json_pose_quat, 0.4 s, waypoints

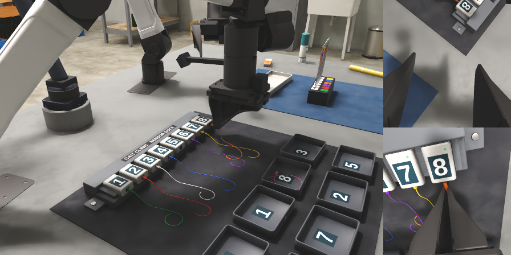R 331 45 27, 1 0 -100, 20 98 0, 3. L 286 195 127, 19 -60 -77, -96 -29 -1, 75. Camera 494 -520 324, -32 83 -46, 94 35 -1
{"right": {"position": [0.331, 0.045, 0.027], "rotation": [0.008, 0.100, 0.995, 0.000], "gripper": 0.003}, "left": {"position": [0.286, 0.195, 0.127], "rotation": [0.196, 0.755, -0.563, 0.273], "gripper": 0.075}}

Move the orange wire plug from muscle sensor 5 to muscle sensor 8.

{"right": {"position": [0.329, 0.046, 0.025], "rotation": [0.003, 0.102, 0.995, 0.001], "gripper": 0.000}}
